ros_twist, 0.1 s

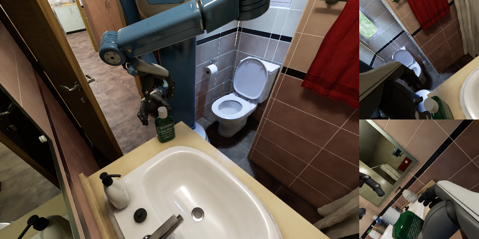R 463 -52 133, 83 56 -8, 56 -83 -1, 118, tips 22 -3 177, 30 136 178, 5 136 178, -18 137 173, -39 146 147. L 525 -5 275, 0 1 -100, 66 -75 0, 65, tips 21 -23 177, 33 -109 178, 9 -109 178, -14 -57 94, -30 -56 84. Camera 1112 163 699, -73 -11 -68, -10 99 -5

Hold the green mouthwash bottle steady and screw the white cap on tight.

right_twist: {linear: {x: -0.007, y: -0.005, z: 0.000}, angular: {x: 0.00, y: 0.00, z: 0.00}}
right_gripper: {position: 0.118}
right_thumb: {thumb_x: 0.000, thumb_y: 0.000, thumb_z: 0.000}
right_index: {index_x: 0.000, index_y: 0.000, index_z: 0.000}
right_middle: {middle_x: 0.000, middle_y: 0.000, middle_z: 0.000}
right_ring: {ring_x: 0.000, ring_y: 0.000, ring_z: 0.000}
right_little: {little_x: 0.000, little_y: 0.000, little_z: 0.000}
left_twist: {linear: {x: 0.003, y: -0.002, z: 0.008}, angular: {x: 0.00, y: -0.01, z: 0.03}}
left_gripper: {position: 0.065}
left_thumb: {thumb_x: 0.000, thumb_y: 0.000, thumb_z: 0.000}
left_index: {index_x: 0.000, index_y: 0.000, index_z: 0.000}
left_middle: {middle_x: 0.000, middle_y: 0.000, middle_z: 0.000}
left_ring: {ring_x: 0.000, ring_y: 0.000, ring_z: 0.000}
left_little: {little_x: 0.000, little_y: 0.000, little_z: 0.000}
